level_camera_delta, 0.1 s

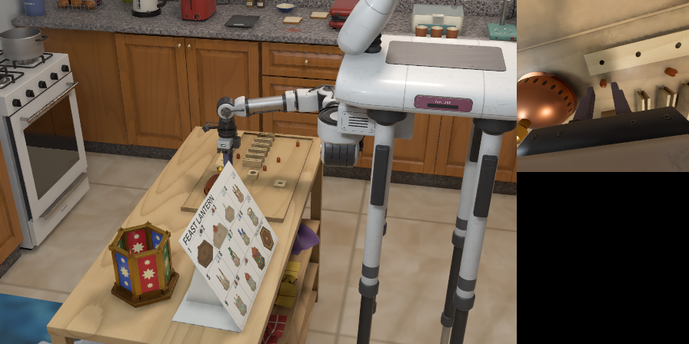R -127 1134 2068, 0 100 -1, 23 1 97, 30. Base. Camera 1181, -1 49 87, 100 2 0

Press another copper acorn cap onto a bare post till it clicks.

R499512500501500500500 B500500500
